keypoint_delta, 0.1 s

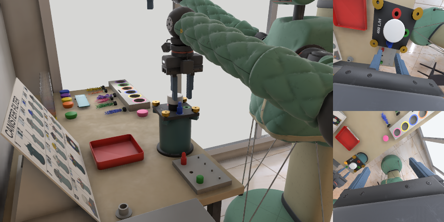R -63 22 1179, 0 100 0, -2 0 100, 110. L 44 270 806, 0 100 0, 95 0 33, 36. Base. Camera 481, 0 37 93, 100 1 0

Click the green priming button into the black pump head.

R500500499501500501501499501 L513522452500500500500500500 B500500500
